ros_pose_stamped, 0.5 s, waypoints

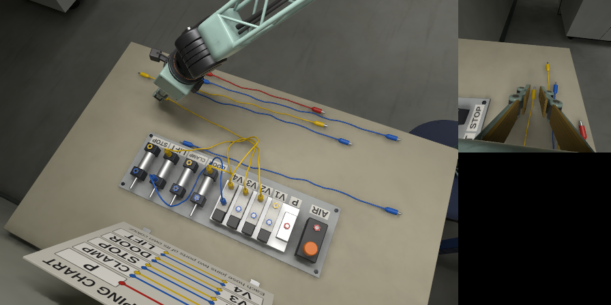R 1114 446 51, 57 -4 -82, -7 -100 0, 27. Camera 647 814 839, 22 -31 -92, -90 -42 -8
pose: {position: {x: 1.1142, y: 0.4462, z: 0.0512}, orientation: {x: 0.954, y: -0.033, z: 0.299, w: 0.013}}
gripper: {position: 0.0266}

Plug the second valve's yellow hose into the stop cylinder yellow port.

pose: {position: {x: 1.1133, y: 0.4466, z: 0.0295}, orientation: {x: 0.953, y: -0.035, z: 0.302, w: 0.009}}
gripper: {position: 0.0182}
